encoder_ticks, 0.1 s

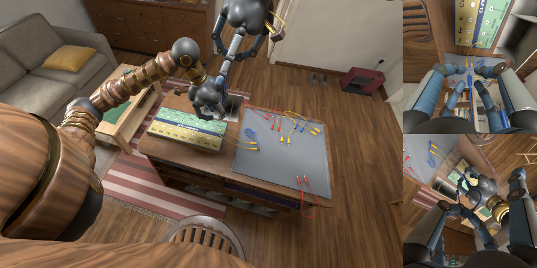R joints 22 104 -74 100 109 -88 -9, 598 97 502, 0 26 -97, -1 97 26, 0, tips 0 -7 164, 124 0 174, 0 8 164, -129 0 171. L joints 54 62 -76 128 75 -95 -59, 570 113 269, 13 -36 -93, 60 77 -21, 37, tips 0 28 179, 28 0 179, 0 -29 179, -28 0 179. Torso joints 379. Base. Camera 105 24 811, 52 17 -83, 31 -95 0
2302,3228,1207,3187,3287,1047,1947,0,0,-7,164,124,0,174,0,8,164,-129,0,171,2660,2748,1184,3509,2904,962,1379,37,0,28,179,28,0,179,0,-29,179,-28,0,179,379,0,0,2048

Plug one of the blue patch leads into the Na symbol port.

2301,3228,1207,3186,3287,1047,1947,0,0,0,158,128,0,171,0,-3,156,-129,0,171,2621,2766,1175,3526,2859,944,1462,29,0,23,179,23,0,179,0,-24,179,-23,0,179,379,0,0,2048
